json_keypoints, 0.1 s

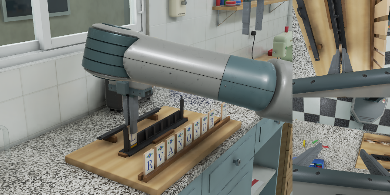R 451 -401 338, 0 0 -100, 0 100 0, 128. L 594 196 97, 0 0 -100, -100 0 0, 6. Base. Camera -55 1019 531, 56 -77 -30, -82 -58 -2
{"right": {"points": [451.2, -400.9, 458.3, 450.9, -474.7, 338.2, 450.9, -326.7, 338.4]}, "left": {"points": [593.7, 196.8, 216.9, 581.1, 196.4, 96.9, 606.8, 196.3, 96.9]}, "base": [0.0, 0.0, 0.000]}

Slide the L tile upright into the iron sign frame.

{"right": {"points": [450.8, -400.8, 458.5, 450.4, -474.7, 338.4, 450.5, -326.7, 338.6]}, "left": {"points": [593.7, 196.2, 213.1, 583.7, 196.0, 93.1, 603.7, 195.9, 93.1]}}
